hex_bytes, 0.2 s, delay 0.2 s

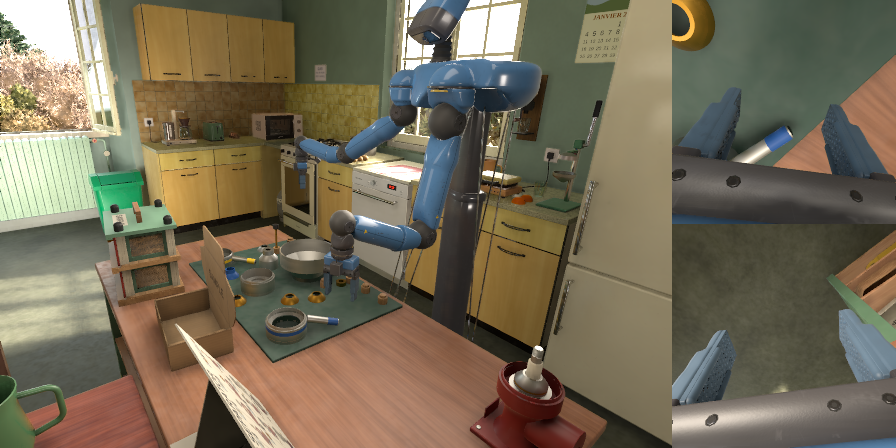R -176 509 2070, 0 100 0, 15 0 -99, 94. L 25 590 1036, 0 100 -1, 90 0 -43, 74. Base. Camera 1453, 1 34 94, 100 -2 0

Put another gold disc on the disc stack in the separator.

8008008008008008000008D960F8887FC7E884B35F800800800
